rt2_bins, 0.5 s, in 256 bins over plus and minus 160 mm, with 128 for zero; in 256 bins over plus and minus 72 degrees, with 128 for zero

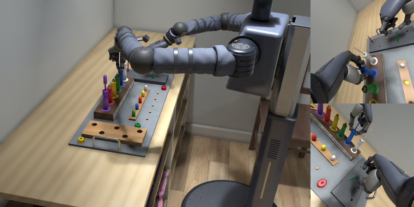R 540 -137 103, 11 6 -99, 87 47 13, 12, tips 18 27 106, 17 66 108, 7 43 74, -10 40 66, -21 40 59. L 624 42 139, 2 3 -100, -65 76 1, 16, tips 16 -31 124, 24 -61 125, 6 -62 125, -10 -42 56, -22 -42 51. Base. Camera -101 1437 854, 31 -81 -50, -92 -39 5

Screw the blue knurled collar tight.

0 128 128 128 128 128 128 221 128 128 128 128 128 128 128 128 128 128 128 128 128 128 128 126 127 128 127 128 64 254 128 124 126 128 130 127 127 129 128 128 128 128 128 128 128 128 128 128
